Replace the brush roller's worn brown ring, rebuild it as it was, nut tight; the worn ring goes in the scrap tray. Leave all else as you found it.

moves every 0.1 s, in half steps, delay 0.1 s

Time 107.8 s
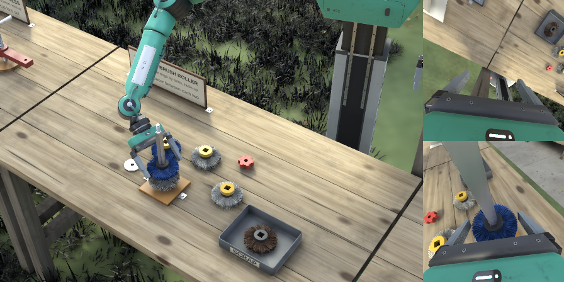C543 R451857603548562438421500439110e460770706 L634761569501600501406500533110e725718582

R500498506
R491492517
R478486533
R472476555
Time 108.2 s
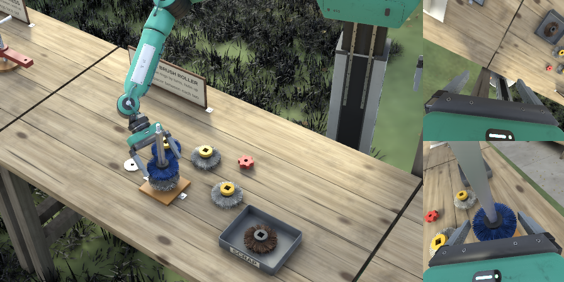C543 R450857604548562438421500439110e459770707 L634761569501600501406500533110e725718582

R475466571
R503456575500498500500
R539450570499496499460
R566446564499496499460
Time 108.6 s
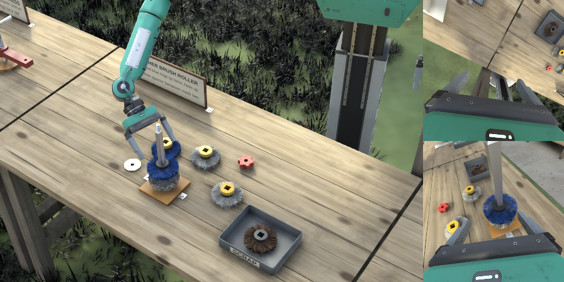C543 R447849619548562438421500438110e456762718 L633761569501600501406500533110e725718582

R578448559500498500461
R579460542500498500500
R577478517
R575502481501496499500
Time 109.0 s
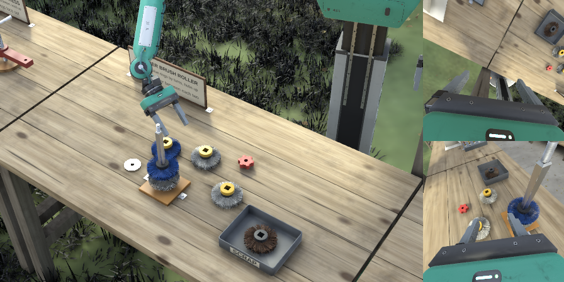C543 R463840629549562439422500437066e454745730 L634761569501600501406500533110e725718582

R570524453
R569536433500496500500e507566454
R568542426e509570444
R568542423500498500500e512570435
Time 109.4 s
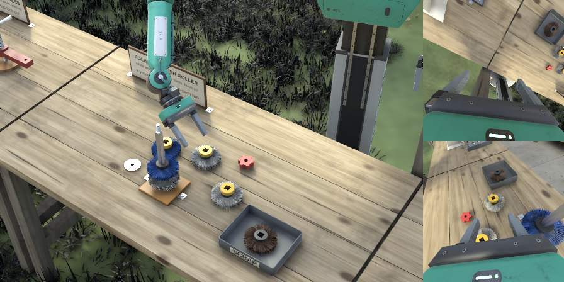C543 R477846618551562440424500435066e455752726 L633761569501600501406500533110e725718582

R570542426500498500500
R569540424499498501500
R565540428500498500500
R551532443500498500500
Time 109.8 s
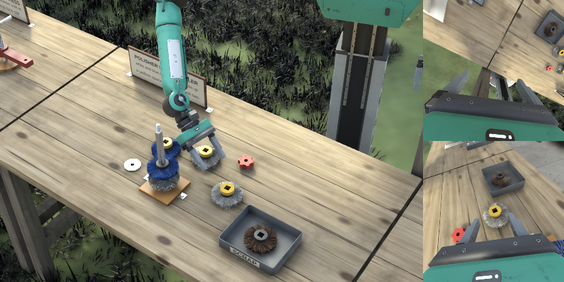C543 R492855602552562441425500434066e458766713 L634761569501600501406500533110e725718582

R536522462
R519510483
hold
hold
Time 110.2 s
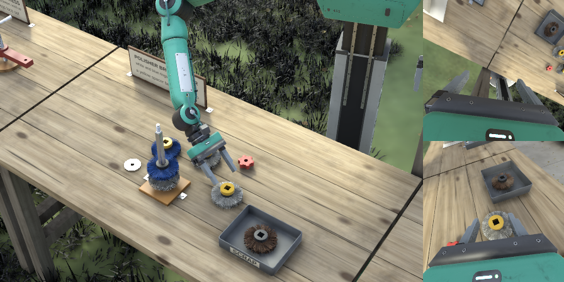C543 R498860595553562441425501433066e461773704 L634761569501600501406500533110e725718582

hold
hold
hold
R499498501
R499500501
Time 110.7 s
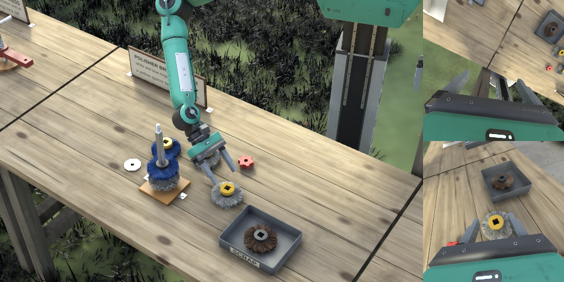C543 R498859595552562441425500434066e461773704 L634761569501600501406500533110e725718582

hold
R501498501
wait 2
R506512495
R512526486
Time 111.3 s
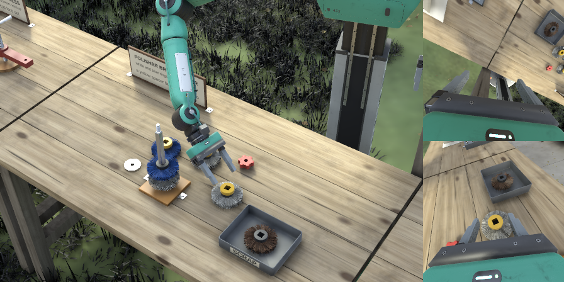C543 R498860595552562441425500434066e461773704 L634761569501600501406500533110e725718582

R516538485
R515540487499498501500
R512536492
R507528496
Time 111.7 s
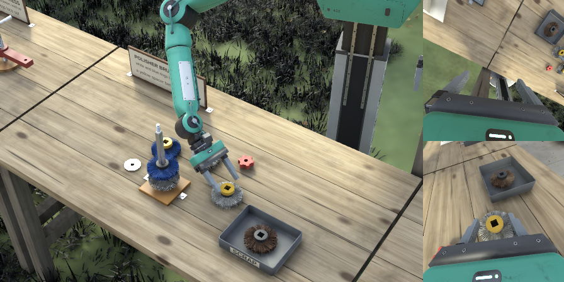C543 R500867592553562441426500433066e465779700 L634761569501600501406500533110e725718582

R503514500
hold
hold
R500498500500500500460
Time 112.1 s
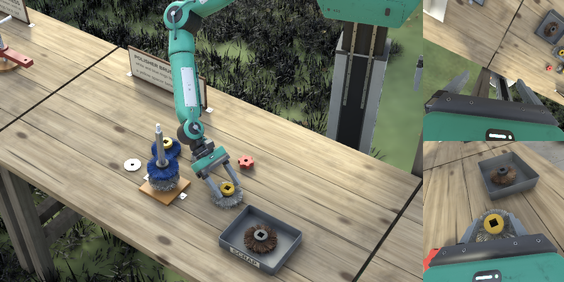C543 R501871591553562441426500433066e467782699 L634761569501600501406500533110e725718582

R500498500500500500460
R501498501500500500460
R500498503500500500460
R500494503500500500490
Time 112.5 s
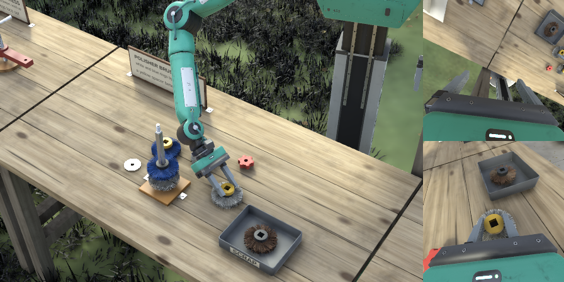C543 R501871591553562442426500433042e467782699 L634761569501600501406500533110e725718582

R501480501500500500490
R501458501500500500490
R493430504500502500500
R484408506
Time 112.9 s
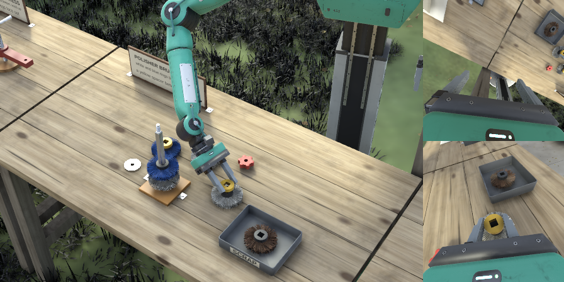C543 R501867591553562442426500433042e465780699 L634761569501600501406500533110e725718582

R477396507500502500500e459424518
R474394510500502500500
R471394510500502500500
R470396508500502500500
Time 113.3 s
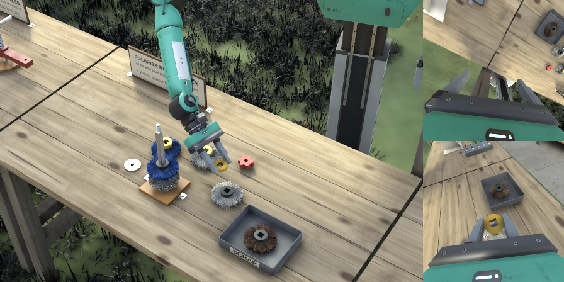C543 R495844592551562440424500435042e457764704 L634761569501600501406500533110e725718582

R458402511500502500500
R445412514500502500500
R435420518500502500500
R427424520500504500500
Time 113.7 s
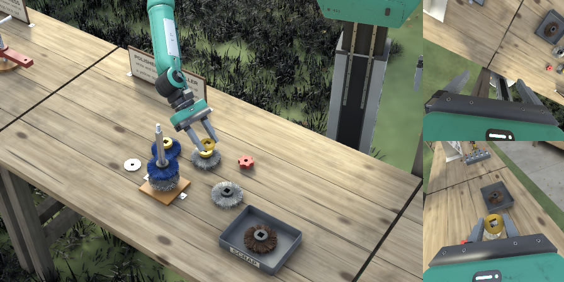C543 R487826594550562440423500436042e453752711 L634761569501600501406500533110e725718582

R424424520
R424426520499502499500
R423434519499502499500
R421448520500502500500
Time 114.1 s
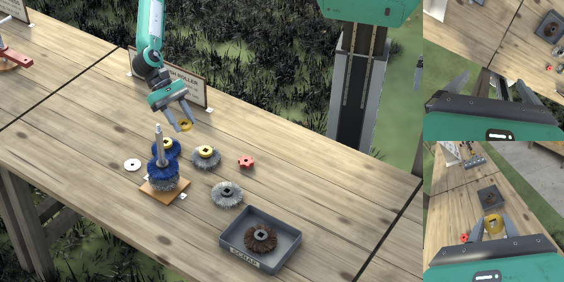C543 R469809598549562438422500438042e451743719 L634761569501600501406500533110e725718582

R421476520500502500500
R428502519
R453522513
R477526507
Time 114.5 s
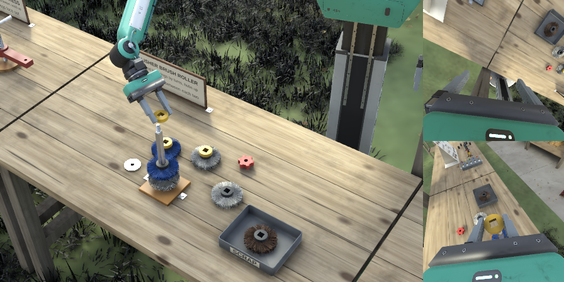C543 R452806602548562438421500439042e451740721 L634761569501600501406500533110e725718582

R494516503
R501502501
hold
hold
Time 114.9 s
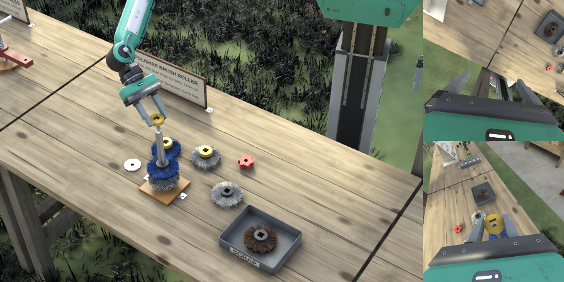C543 R451809602548562438421500439042e451742720 L634761569501600501406500533110e725718582

hold
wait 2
R504498502
hold
hold
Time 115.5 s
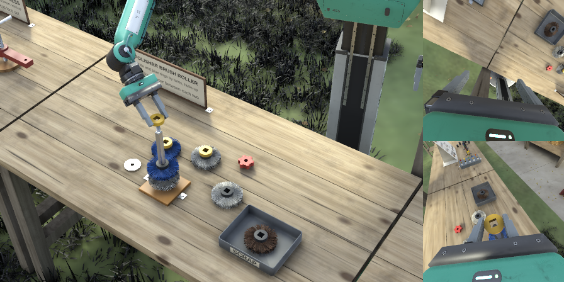C543 R451809602548562438421500439042e451742720 L634761569501600501406500533110e725718582

hold
R503510503
R504522502500498500500
R504534502
R503538500
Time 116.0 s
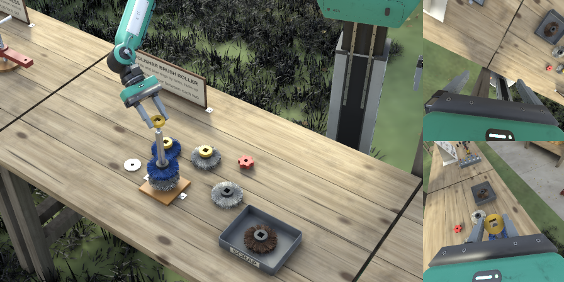C543 R451812603549562438421500438042e451743719 L634761569501600501406500533110e725718582

R503538500e501516483
R501538501
R501548501
R503562503
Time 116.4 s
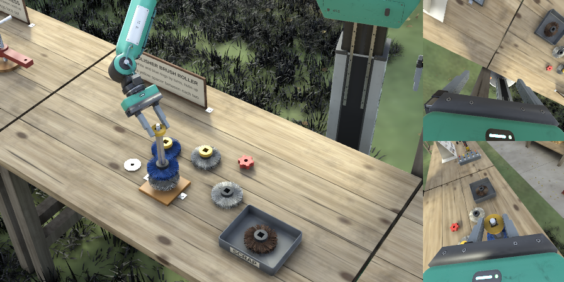C543 R451820602549562438422500438042e452746717 L634761569501600501406500533110e725719582

R504580502
R504596502
R503596500
R501586501
